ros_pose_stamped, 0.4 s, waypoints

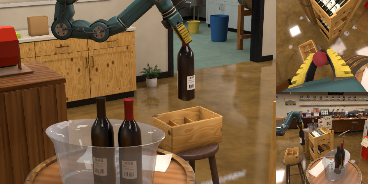R 274 418 379, 11 52 -85, 98 -20 1, 27. Base. Camera 1910 -641 723, -86 43 -28, 46 89 -3
pose: {position: {x: 0.2742, y: 0.4181, z: 0.3795}, orientation: {x: -0.745, y: -0.607, z: -0.216, w: 0.171}}
gripper: {position: 0.0267}
base: {forward: 0.0000, left: 0.0000, turn_left: 0.000}

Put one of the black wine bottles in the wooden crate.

pose: {position: {x: 0.1608, y: 0.5175, z: 0.3484}, orientation: {x: -0.651, y: -0.708, z: -0.187, w: 0.200}}
gripper: {position: 0.0065}
